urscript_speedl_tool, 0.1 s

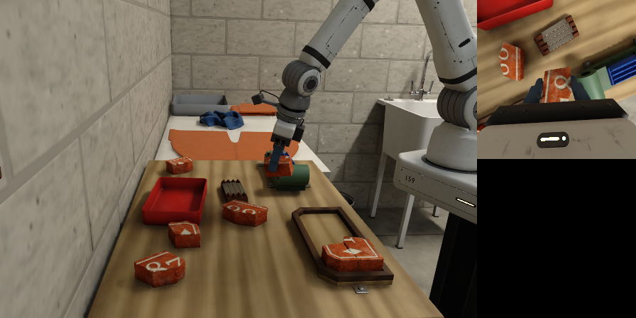R 104 318 920, -20 97 15, 25 -9 96, 54. Base. Camera 436, 1 32 95, 100 -3 0

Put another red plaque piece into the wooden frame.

speedl(in_tool([-0.143, -0.158, -0.064, -0.49, 0.15, 0.83]), a=5)
rq_move(159)
set_base([0.000, 0.000, 0.00])
